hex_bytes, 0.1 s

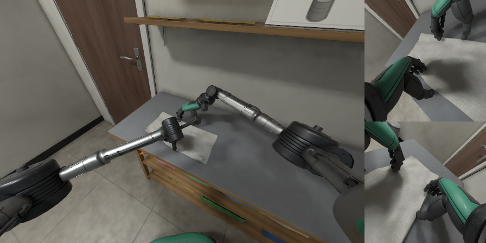R 33 452 490, -7 100 -5, -93 -4 36, 62, tips 15 8 124, 21 85 125, 4 86 125, -12 86 122, -27 88 109. L -45 461 354, 8 100 2, 48 -2 -88, 62, tips 15 -8 124, 21 -85 125, 4 -86 125, -13 -86 122, -28 -88 109. Base. Head -9 34. Camera 1281, 1 68 74, 100 -2 0

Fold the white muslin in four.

8008008008008008005848008008008008008008008008008008008008008008007FD7FF817800800800590800800800800800800800800800800800800800800800800800800800800
